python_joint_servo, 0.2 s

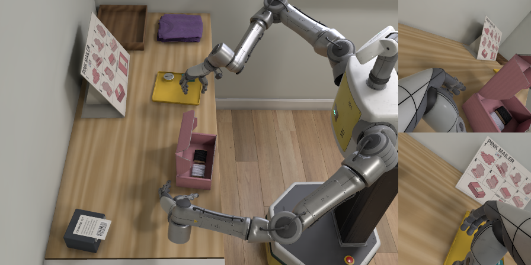R joints 64 74 -78 117 44 -61 80, 660 -323 883, -1 0 -100, 99 -12 -1, 58, tips 13 14 134, 25 88 136, 7 87 135, -12 87 131. L joints 54 41 -41 56 125 -67 3, 719 165 843, -50 -76 -41, -86 48 16, 103, tips 9 8 134, 25 -111 135, 6 -111 135, -12 -111 132. Torso joints 656. Base. Camera 727 1115 2292, -4 -65 -76, -100 3 3
right.servo_j([1.122, 1.299, -1.368, 2.048, 0.769, -1.064, 1.400])
right.gripper.move(0.058)
right.move_thumb(0.013, 0.014, 0.134)
right.move_index(0.025, 0.088, 0.136)
right.move_middle(0.007, 0.087, 0.135)
right.move_ring(-0.012, 0.087, 0.131)
left.servo_j([0.941, 0.710, -0.719, 0.983, 2.178, -1.174, 0.045])
left.gripper.move(0.103)
left.move_thumb(0.009, 0.008, 0.134)
left.move_index(0.025, -0.111, 0.135)
left.move_middle(0.006, -0.111, 0.135)
left.move_ring(-0.012, -0.111, 0.132)
torso.move(0.656)
base.move(0.000, 0.000, 0.000)

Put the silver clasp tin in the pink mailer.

right.servo_j([1.113, 1.308, -1.359, 1.889, 0.834, -0.956, 1.268])
right.move_thumb(0.012, 0.014, 0.134)
right.move_ring(-0.012, 0.088, 0.131)
left.servo_j([0.940, 0.709, -0.718, 0.981, 2.178, -1.176, 0.044])
left.gripper.move(0.102)
left.move_index(0.025, -0.110, 0.135)
